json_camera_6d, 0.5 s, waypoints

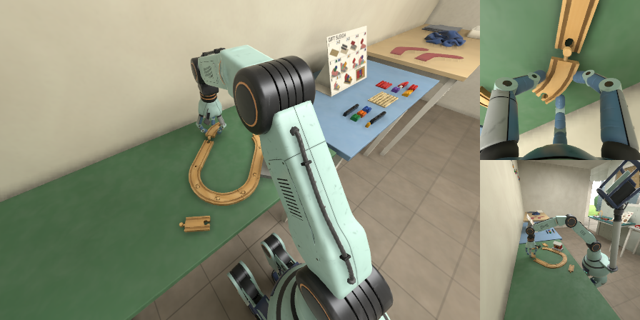R -120 -140 728, -5 57 82, -86 -44 26, 47, tips 0 -34 147, 26 16 146, -26 16 146. Base. Camera 504, 0 -65 -76
{"arm": {"position": [-0.120, -0.140, 0.728], "rotation": [-0.507, 0.693, -0.512, -0.861, -0.440, 0.257], "gripper": 0.047, "thumb": [0.000, -0.034, 0.147], "index": [0.026, 0.016, 0.146], "middle": [-0.026, 0.016, 0.146]}, "base": [0.000, 0.000, 0.000]}

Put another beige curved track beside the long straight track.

{"arm": {"position": [-0.121, -0.137, 0.731], "rotation": [-0.556, 0.635, -0.537, -0.831, -0.425, 0.358], "gripper": 0.032, "thumb": [0.000, -0.028, 0.145], "index": [0.025, 0.011, 0.145], "middle": [-0.026, 0.012, 0.146]}, "base": [0.000, 0.000, 0.000]}
